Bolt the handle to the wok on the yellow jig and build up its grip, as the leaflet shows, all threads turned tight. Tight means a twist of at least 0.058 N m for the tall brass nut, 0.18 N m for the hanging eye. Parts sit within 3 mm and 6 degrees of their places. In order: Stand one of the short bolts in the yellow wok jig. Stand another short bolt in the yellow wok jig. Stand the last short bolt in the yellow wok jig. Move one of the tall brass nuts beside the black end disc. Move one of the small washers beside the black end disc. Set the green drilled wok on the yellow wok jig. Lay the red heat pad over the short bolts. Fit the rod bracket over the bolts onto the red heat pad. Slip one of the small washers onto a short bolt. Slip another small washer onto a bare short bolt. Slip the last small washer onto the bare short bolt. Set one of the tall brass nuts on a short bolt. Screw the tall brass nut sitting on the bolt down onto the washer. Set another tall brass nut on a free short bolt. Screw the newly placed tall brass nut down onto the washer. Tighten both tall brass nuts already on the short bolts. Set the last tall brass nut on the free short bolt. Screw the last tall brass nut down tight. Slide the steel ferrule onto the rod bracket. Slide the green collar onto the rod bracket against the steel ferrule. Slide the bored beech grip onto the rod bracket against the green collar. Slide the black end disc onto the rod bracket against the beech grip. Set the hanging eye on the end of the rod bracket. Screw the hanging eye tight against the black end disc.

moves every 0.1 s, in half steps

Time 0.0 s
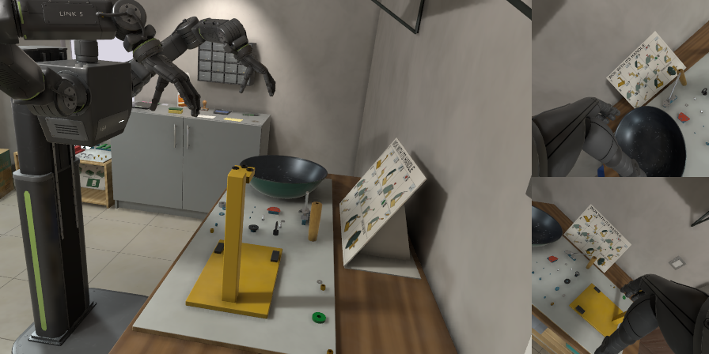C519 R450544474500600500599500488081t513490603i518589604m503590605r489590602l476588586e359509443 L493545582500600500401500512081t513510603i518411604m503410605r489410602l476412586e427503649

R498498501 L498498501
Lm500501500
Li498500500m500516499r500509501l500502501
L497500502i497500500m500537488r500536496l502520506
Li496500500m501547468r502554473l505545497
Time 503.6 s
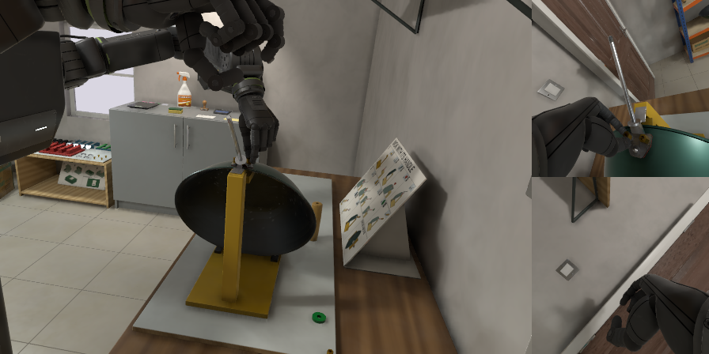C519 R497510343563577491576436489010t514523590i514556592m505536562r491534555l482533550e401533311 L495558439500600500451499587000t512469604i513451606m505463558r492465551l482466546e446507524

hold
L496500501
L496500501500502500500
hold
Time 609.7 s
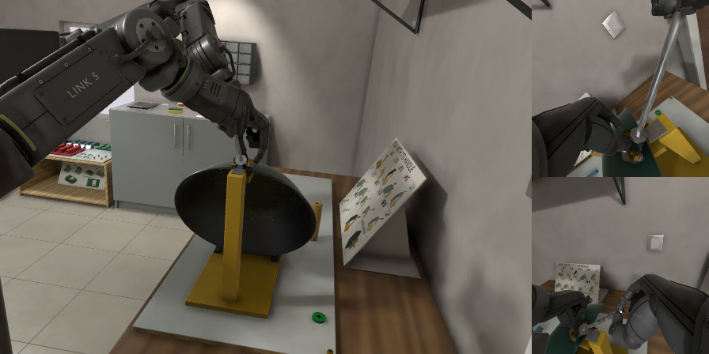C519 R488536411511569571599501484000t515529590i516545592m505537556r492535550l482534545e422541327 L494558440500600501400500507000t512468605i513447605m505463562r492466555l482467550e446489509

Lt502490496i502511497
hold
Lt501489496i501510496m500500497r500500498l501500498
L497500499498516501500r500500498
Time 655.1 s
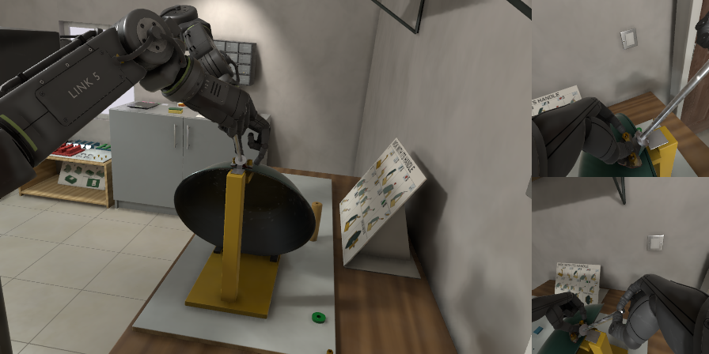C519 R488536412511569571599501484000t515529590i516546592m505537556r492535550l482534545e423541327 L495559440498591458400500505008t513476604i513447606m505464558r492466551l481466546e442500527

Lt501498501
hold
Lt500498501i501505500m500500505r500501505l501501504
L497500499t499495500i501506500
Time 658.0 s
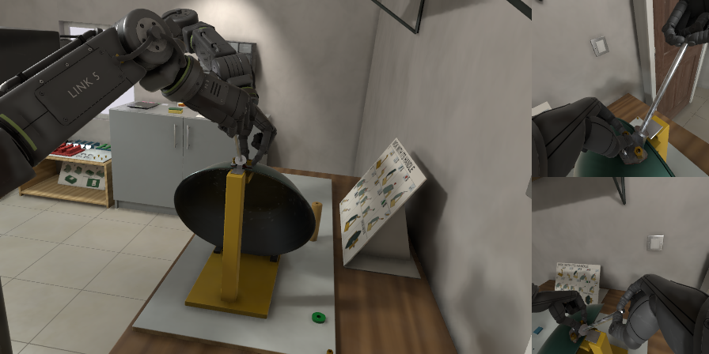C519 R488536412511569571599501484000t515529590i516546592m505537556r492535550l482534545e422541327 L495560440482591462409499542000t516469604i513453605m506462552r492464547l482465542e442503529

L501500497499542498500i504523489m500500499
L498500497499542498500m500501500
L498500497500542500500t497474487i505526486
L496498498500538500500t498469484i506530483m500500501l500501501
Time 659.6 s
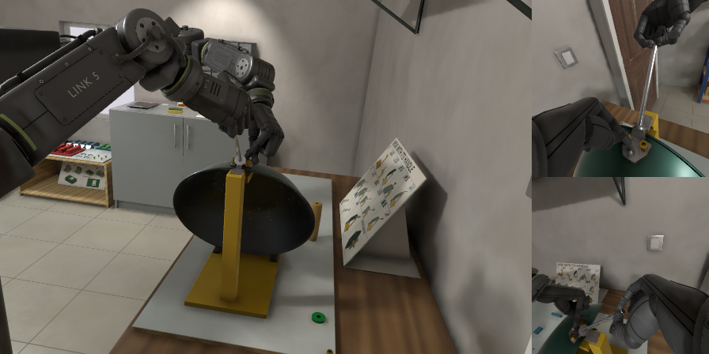C519 R488536412511570571599501484000t515530590i516545592m505536559r492534553l482533548e422541327 L495560440470591470429500571000t508452599i517472600m504462559r492466554l482467549e445512528

Rm500500498r500500498l500500498 Lt504508503i500489505
Rt500502499i500497498 Lt506486493i503508495m500500499r500500499l500500499
Rt501501500i500499500m500500501r500500501l500500501 L498498497t508470481i506520483m500499498r500500497l500500498
Rt501499500i500500499 L498496497t510463474i508527473
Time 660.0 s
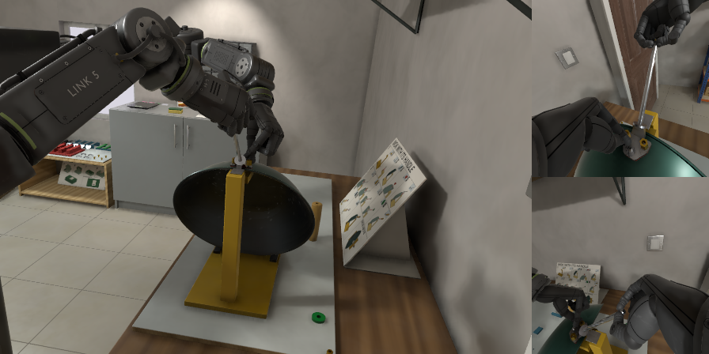C519 R487536412511570571599501484000t514530590i516545592m505536557r492534551l482533546e422541327 L495559440470591470429500570000t508454599i518476596m504462561r492466554l482467549e445512528

Rt501498500i500501500 L498490497t505493497i500497502m501500498r500500498l500500498
Rt500497500i500502500 L497488499t507481485i502508493m501500499r500500498l500500498
Rt500497500i500503500 L497486502t508480486m501501498r500500498
Rt499492502i499509500m500500501r500500501l500500501 L497488502t505495499i500498502r500500498l500500498
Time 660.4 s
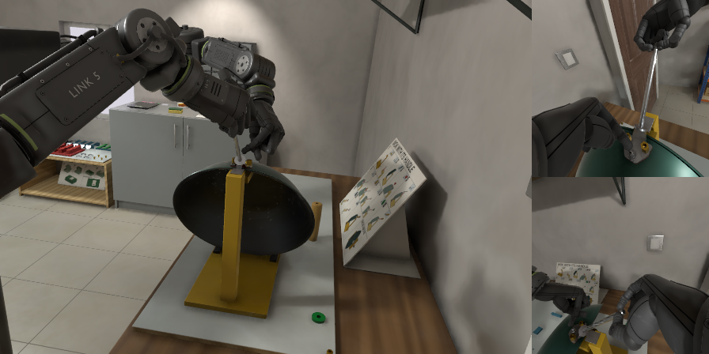C519 R488536412511570571599501484000t514529589i516547592m505536558r492534552l482533547e422541327 L495558440470591470429500571000t510445595i519480593m505457559r492466551l482467546e445512528

Rt500490501m500500503r500500502 Lt504494498i500501500m500503499r500499498l500499498
Rt500489502l500500501 Lt503504503i498491506r500499499l500499499
Rt500490501i499503500m500500503r500500502l500500501 Lt502516507i497480510m500503499r500499500l500499500
Rt500500501l500500501 Lt502516506m500504500r500500503l500500502
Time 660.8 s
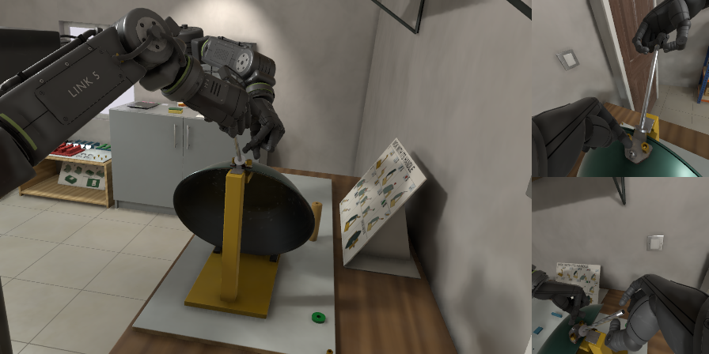C519 R487536411511570571599501484015t514518591i515555592m505536561r492534554l482533548e422541327 L495557440470591470429500571000t509450599i518476597m505459560r492466550l482466545e445512528

Rt500505500l501500502 Li498481509m500504501r500500504l500501503
Li499487505m500503501r500501504l501501504
Lt503505502i500492503
Lt503504501i500494502r500500501l500500501
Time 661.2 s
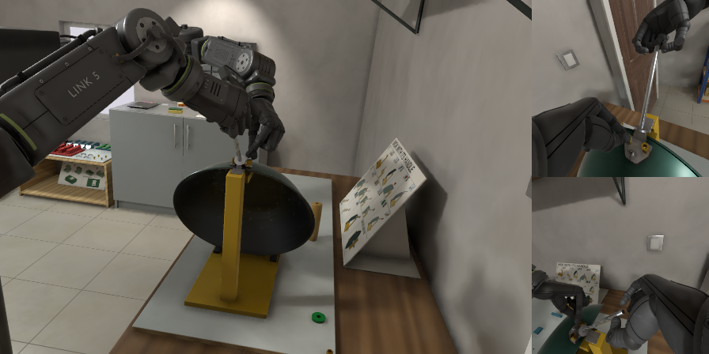C519 R488536412511570571599501484011t514522591i514556592m505536562r492534555l483533550e422541327 L495557440470591470429500571000t508457601i516466602m505463561r492466554l482467548e445512528

Lt504502501i501496502m500501498r500499499l500500499
Lr500500498
R496490491 Lt503504501i501494502r500500499
R494476477 Lt503510502i501490504m500500501r500500501l500500501
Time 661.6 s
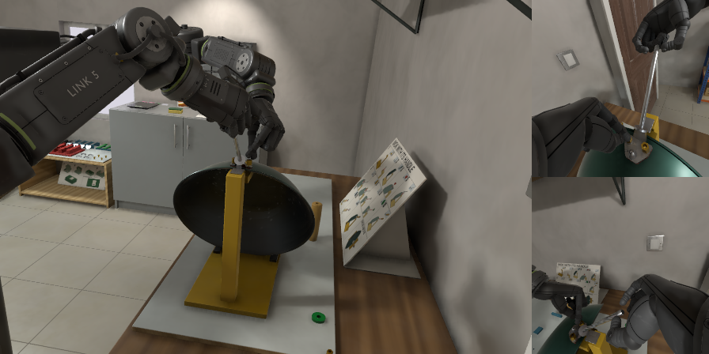C519 R488535411511570571599501484011t514523591i514556592m505536562r492534555l483533550e422541327 L495557440470591470429500571000t508458601i517465603m505464559r492466553l482467548e445512528

R495460453495502496500 Lt502516502i500484504m500500502r500500502
R495448431487504492500 Lt502516502i500483504m500500503
R500448416478506486500e467452462 Lr500500502l500500501
R505456410471508481500e461444459 Lt501504501i498491501
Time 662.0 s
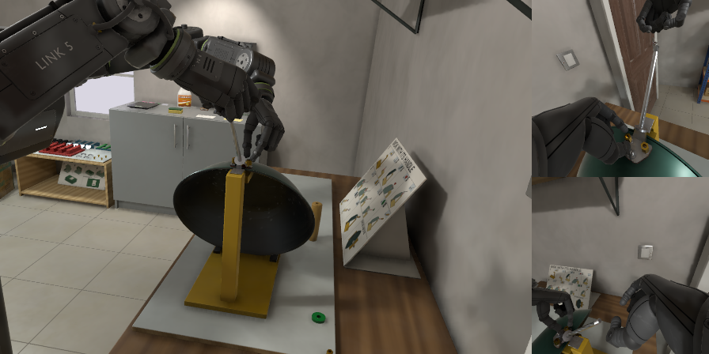C519 R487529401515573567598496482011t514523591i514556592m505536562r492534555l483533550e419536322 L495557440470591470429500571005t510474603i517448607m505464562r492466555l482467549e445512528

R510464410467510479500 L497498499500496500500i498498500
R510466410463512477500 L496496501500490500500t502500500i499500499
R511468411463512477500 L493496500500480500500i499501499
R511468411460512476500 L493494500500474500500t501500500
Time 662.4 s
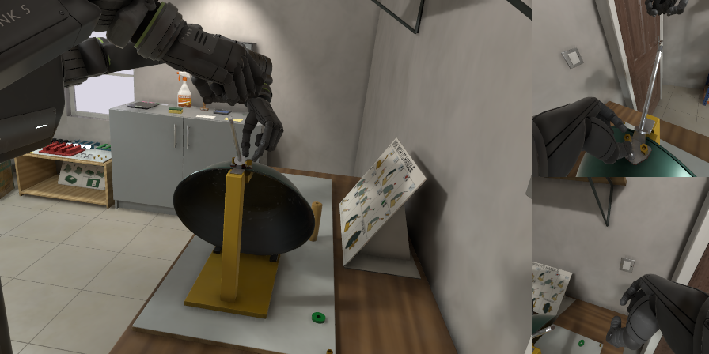C519 R490523383530583547595477479011t514523591i514556592m505536562r492534555l483533550e412529317 L495557440473591468424500565006t512475603i515447606m505464562r492466556l482467550e444510529

R511468411463512477500 L492492498499474498500i498500500
R511468411463512477500 L493494500497478499500
R511470411463512477500 L496496501500484500500t501499501i498501499
R512470413462512475500 L497498499500492500500i499501499
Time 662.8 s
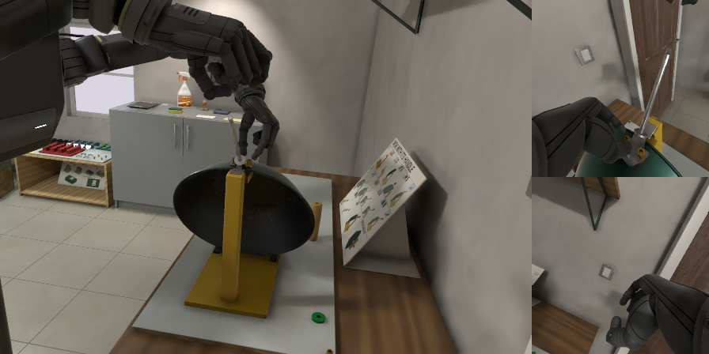C519 R493518367544586526589460479011t514523591i514556592m505536562r492534555l483533550e407526313 L494556440477591465417500555006t512474604i513448606m505464562r492466556l482467550e442507530

R510470414462512475500 L497498499
R510470414462512475500
R511472416463512477500
R510472421464512478500
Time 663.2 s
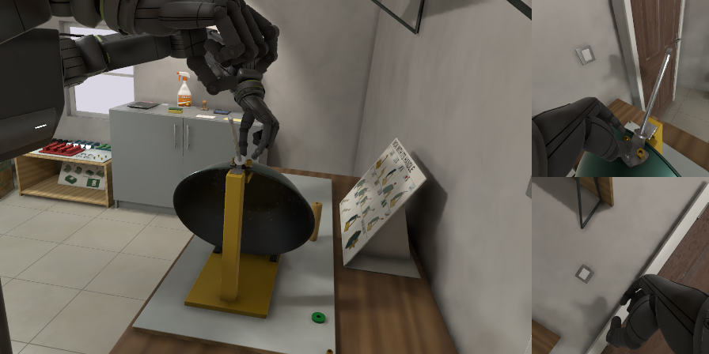C519 R495513354556583506582446484011t514523591i514556592m505536562r492534555l483533550e401525310 L494556440477591465417500555005t512474604i513448605m505464562r492466556l482467550e442506530

R509478434472510483500
R506484451478508486500
R502490470487504492500
R498494487492502496500
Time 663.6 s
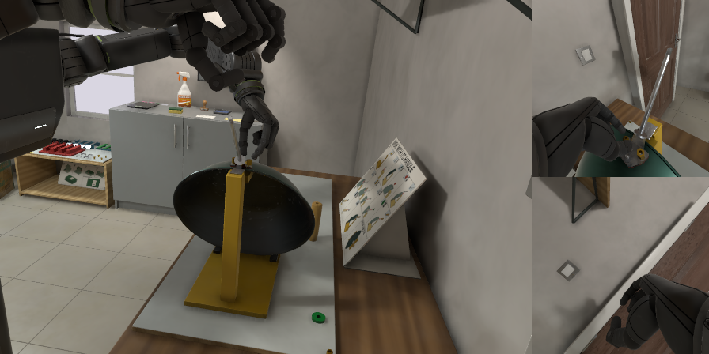C519 R497510343563577491576436488011t514523591i514556592m505536562r492534555l483533550e398526309 L494556440477591465417500555005t512474604i513448605m505464562r492466556l482467550e442506530

hold
hold
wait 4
R498498504
hold
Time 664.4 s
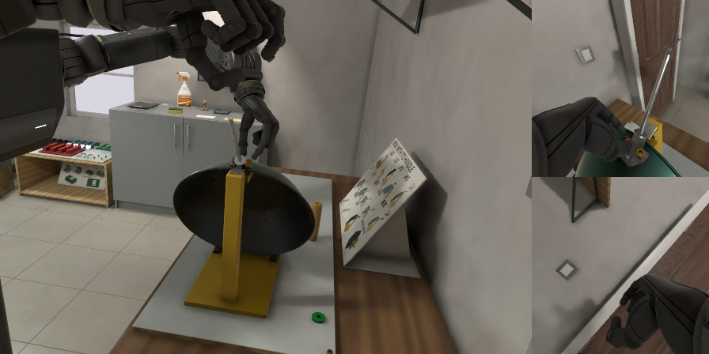C519 R497510343563577490576436489011t514523591i514556592m505536562r492534555l483533550e397526309 L494556440477591465417500555005t512474604i513448605m505464562r492466556l482467550e442506530

hold
hold
L498500501500494500500
L497500502500488500500
L497500502500480500500
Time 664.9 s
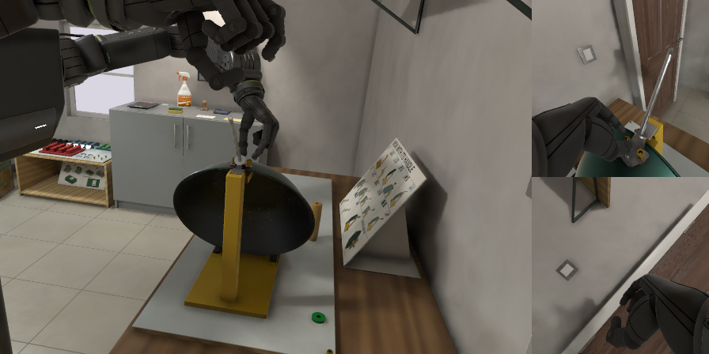C519 R497510343563577490576436489011t514523591i514556592m505536562r492534555l483533550e398525309 L494556440478591464415500553005t512474604i513448605m505464562r492466556l482467550e442506530

L497502502500478500500
L497502502500476500500e494474492
L497502502500476500500
L496502501500476500500
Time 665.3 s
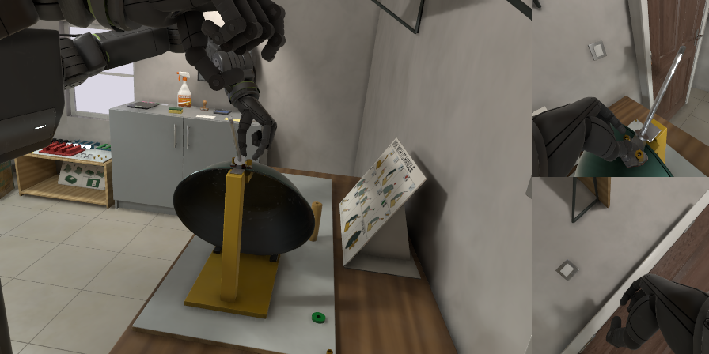C519 R497510343563577490576436489011t514523591i514556592m505536562r492534555l483533550e398526309 L494557440482591462409500542005t512474604i513448605m505464562r492466556l482467550e441502529

L496502501500476500500e499492496
L496502501500478500500
L497502502500478500500e503506498
L497502502500476500500
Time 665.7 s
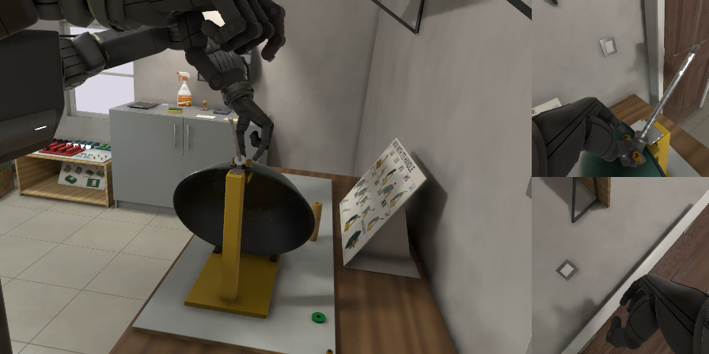C519 R497510343563577490576436489011t514523591i514556592m505536562r492534555l483533550e398526309 L494557440488591459404500528005t512474604i513448605m505464562r492466556l482467550e441501529

L497502502500476500500
L497506502500480500500
L498510501500486500500
L498510501500492500500
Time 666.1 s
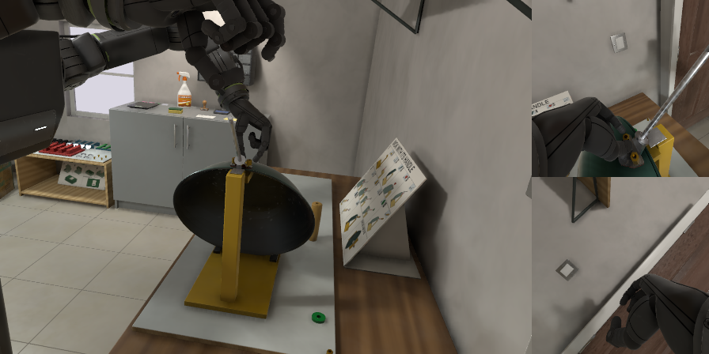C519 R497510343563577490576436489011t514523591i514556592m505536562r492534555l483533550e398526309 L494558440493591458401500516005t512474604i513448605m505464562r492466556l482467550e441501529

hold
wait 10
L497498502
hold
hold
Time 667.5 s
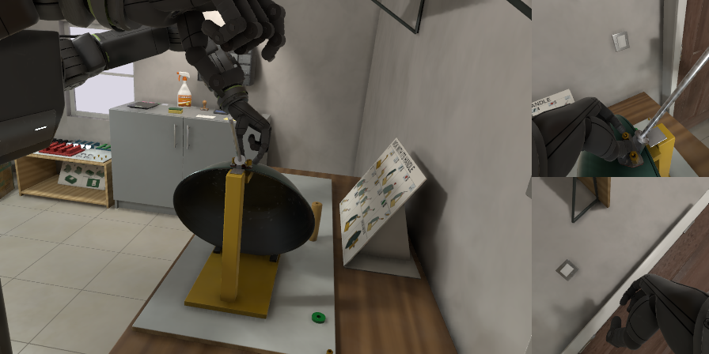C519 R497510343563577490576436489011t514523591i514556592m505536562r492534555l483533550e398526309 L494559440494591458401500515005t512474604i513448605m505464562r492466556l482467550e441502528

L498500501
L498500501500504500500
hold
hold
hold
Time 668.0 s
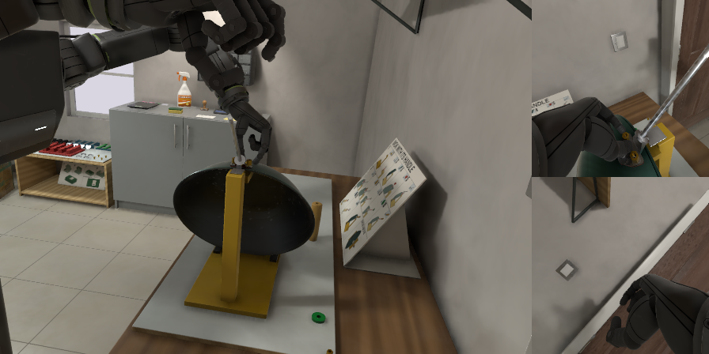C519 R497510343563577490576436489011t514523591i514556592m505536562r492534555l483533550e398526309 L494559440493591458401500516005t512474604i513448605m505464562r492466556l482467550e441502529

hold
Lt500495500i500504500
L497500499
Lt500495500i500504500
Lt500499500i500501500
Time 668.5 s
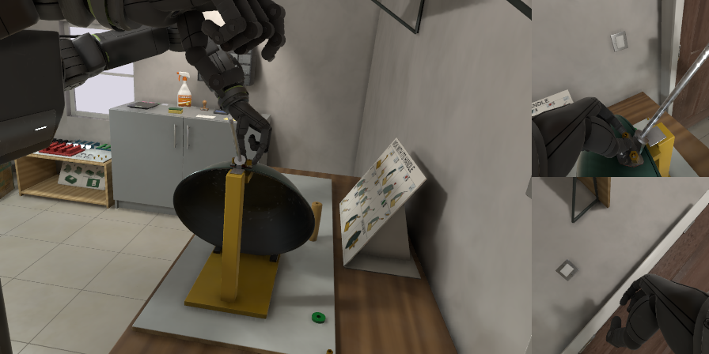C519 R497510343563577490576436489011t514523591i514556592m505536562r492534555l483533550e398526309 L494559440493591458401500516001t512471605i513450606m505464562r492466556l482467550e441502528

L498500501t502484493i503516493m500500499r500500498l500500499
Lt505469483i507530482m500500497l501500498
Lt507460473i509538472r500500497
Li509536473m500500497l501500498
Lm500500497r500500498l500500498
L498500501t506462474r500500498
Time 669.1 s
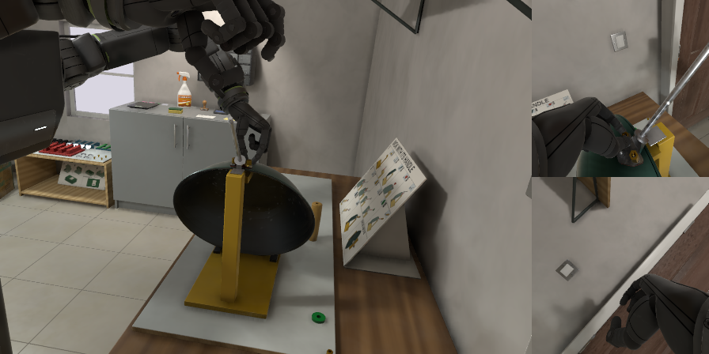C519 R497510343563577490576436489011t514523591i514556592m505536562r492534555l483533550e398526309 L494559440493591458401500516000t513468604i513452605m505463559r492466553l483467547e441502528

Lm500500497r500500498l500500498
hold
Lt507463475m500500497r500500498l500499498
hold
Lm500500498r500500498l500499498
hold
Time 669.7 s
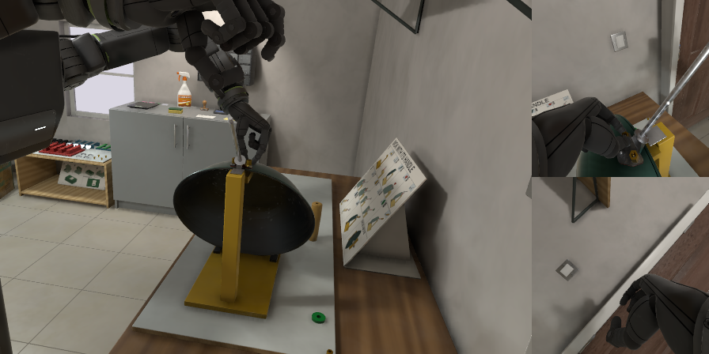C519 R497510343563577490576436489011t514523591i514556592m505536562r492534555l483533550e398526309 L494559440493591458401500516000t513468604i513452605m505463555r492466550l482466544e441502528

hold
Lm500499499r499499499l500499499
L498500501500508500500
L498500501500522500500
L500500500502534499500
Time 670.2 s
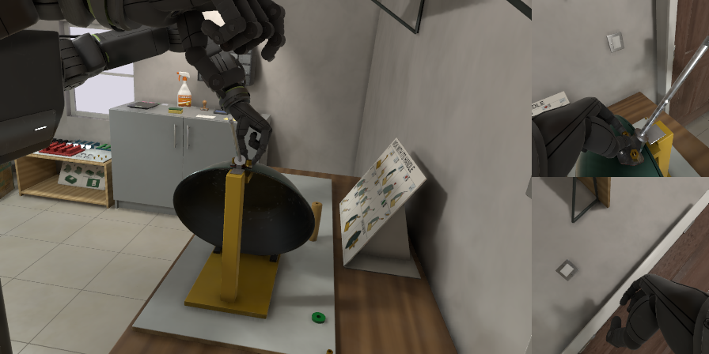C519 R497510343563577490576436489011t514523591i514556592m505536562r492534555l483533550e398526309 L494559440490591459403500523000t513468603i513452605m505462553r491465548l482465543e441502529

L502500499500542500500i509537473r500499499
L502500499499544498500
L502498499499546498500
L502500499499546498500
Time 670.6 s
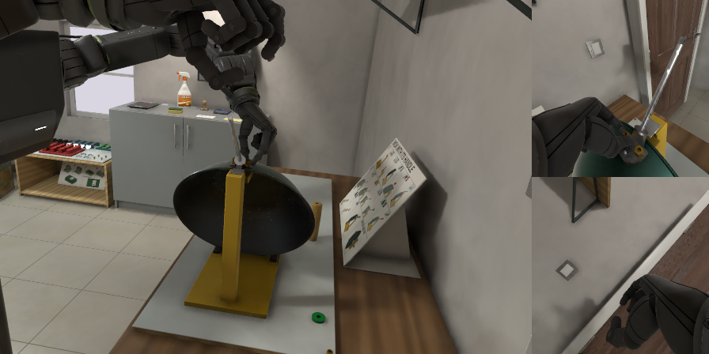C519 R497510343563577490576436489011t514523591i514556592m505536562r492534555l483533550e398526309 L494559440480591463412500547000t514468604i513452605m505462553r491465547l482465542e442505529

L502498499500546500500e516534494
L501498497500546500500
L501498497500546500500
L499498498499538498500
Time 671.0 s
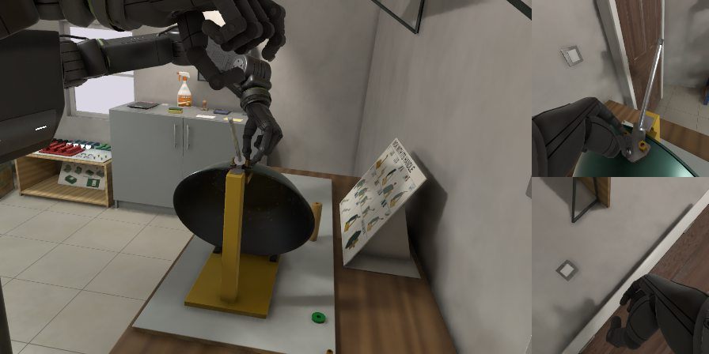C519 R497510343563577490576436489011t514523591i514556592m505536562r492534555l483533550e398526309 L495559440472591469425500566000t515468604i513452605m505462553r491465547l482465542e444511528

L499498498499524498500
hold
Lt503463475r500499500
hold
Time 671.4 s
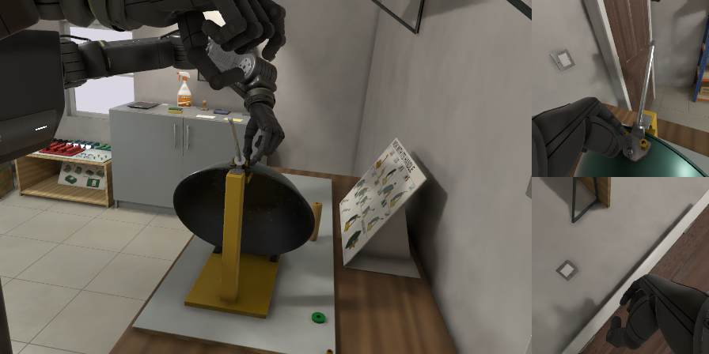C519 R497510343563577490576436489011t514523591i514556592m505536562r492534555l483533550e398526309 L495559440469591471432501574000t516468604i513452605m505462553r491464547l482465542e446513528

hold
Lt501470484i507530482
Lt500489496i502511496
Lt500501500i500499500
Li500498500
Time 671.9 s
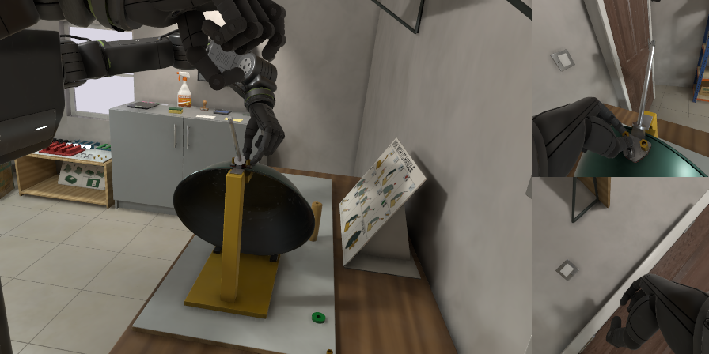C519 R497510343563577490576436489011t514523591i514556592m505536562r492534555l483533550e398526309 L495559440469591471432501574001t515470604i513451605m505462553r491464547l482465542e446513528

L496500501t501501499i500498500
Lt501501499i500498500
hold
Lt500501500
Lt499501500m500500501r500501501l500500501
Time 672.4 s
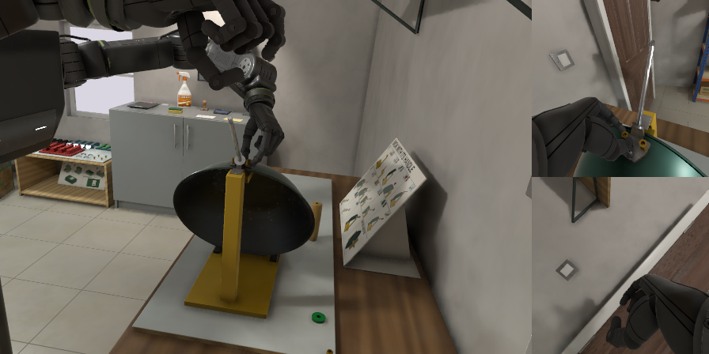C519 R497510343563577490576436489011t514523591i514556592m505536562r492534555l483533550e398526309 L495559440469591471432500574004t516472603i513449605m505462553r491464547l482465543e446513528

Lt498502501m500502503r500502503l500501503
Lt498502501m500501503r500500504l501503503
Lt498501501m500501506r500501503l500501503
hold
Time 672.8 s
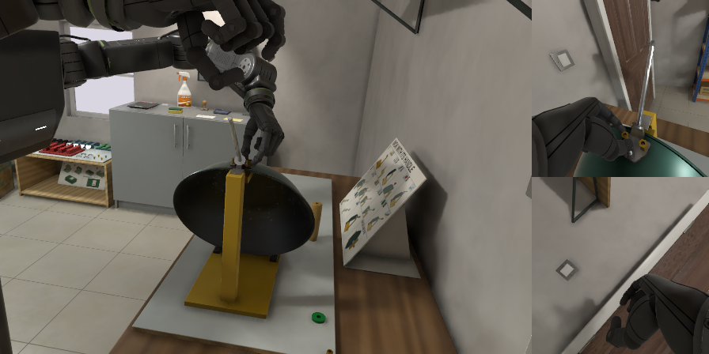C519 R497510343563577490576436489011t514523591i514556592m505536562r492534555l483533550e398526309 L495559440469591471432500574004t514473604i513448605m505464558r492465551l482467546e446513528

Lt498501500m500500504r500500502l500500501
Lr500500502l500500501
Ll500500501
Lt498502500m500500501l500500501
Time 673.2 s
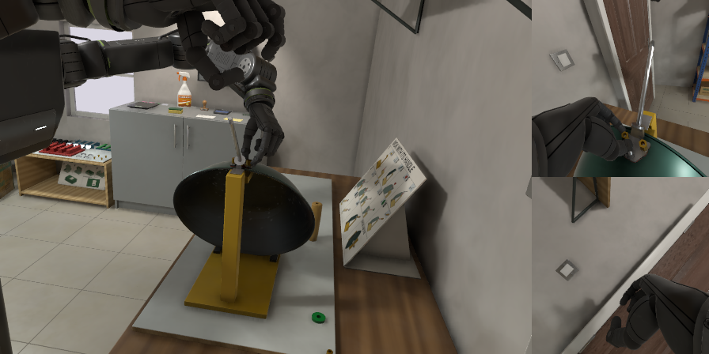C519 R497510343563577490576436489011t514523591i514556592m505536562r492534555l483533550e398526309 L495559440469591471432500574004t514473604i513448605m505464560r492465553l481467547e446513528

Lr500500501l501500501
hold
Lr500501501l501500501
Lt498502501
